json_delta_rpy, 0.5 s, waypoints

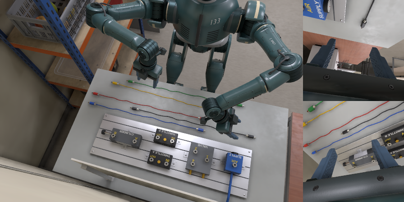R 419 -165 1023, 8 -10 -99, 25 96 -8, 69. L 494 255 907, 0 64 -77, -100 0 0, 68. Base. Camera 871 63 1893, -38 -19 -91, -28 96 -8

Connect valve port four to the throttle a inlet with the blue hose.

{"right": {"position": {"x": 32.9, "y": -118.6, "z": -77.6}, "rotation": {"roll": -7.7, "pitch": -12.2, "yaw": -27.8}, "grip": 0.27}, "left": {"position": {"x": -0.3, "y": -71.3, "z": -19.5}, "grip": 0.25}, "base": {"forward": -0.2, "left": -0.1, "turn_left": 0.0}}
